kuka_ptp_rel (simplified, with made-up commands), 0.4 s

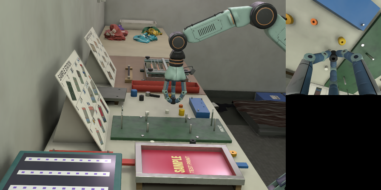R joints 4 35 71 1 64 -90, 580 -37 68, 0 0 -100, 6 100 0, 15, tips 0 -15 146, 14 8 146, -14 8 146. Torso joints 208. Base. Camera 824 1477 561, -7 -95 -30, -100 6 5

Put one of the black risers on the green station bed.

PTP_REL {A1 -8.86, A2 -4.56, A3 5.93, A4 -1.53, A5 -1.39, A6 6.77}
GRIP(0.0)
